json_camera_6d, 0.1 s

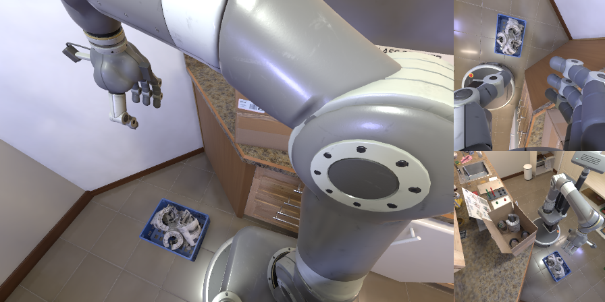R -238 -112 465, -15 46 87, 19 -85 49, 60, tips 0 -43 176, 30 40 178, 0 40 178, -30 40 178. Base. Camera 1460, 0 -59 -81
{"arm": {"position": [-0.238, -0.112, 0.465], "rotation": [-0.970, -0.240, -0.038, 0.192, -0.853, 0.486], "gripper": 0.060, "thumb": [0.000, -0.043, 0.176], "index": [0.030, 0.040, 0.178], "middle": [0.000, 0.040, 0.178], "ring": [-0.030, 0.040, 0.178]}, "base": [0.000, 0.000, 0.000]}

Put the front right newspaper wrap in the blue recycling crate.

{"arm": {"position": [-0.199, -0.153, 0.440], "rotation": [-0.984, -0.157, -0.090, 0.105, -0.900, 0.422], "gripper": 0.060, "thumb": [0.000, -0.043, 0.176], "index": [0.030, 0.040, 0.178], "middle": [0.000, 0.041, 0.178], "ring": [-0.030, 0.041, 0.178]}, "base": [0.000, 0.000, 0.000]}
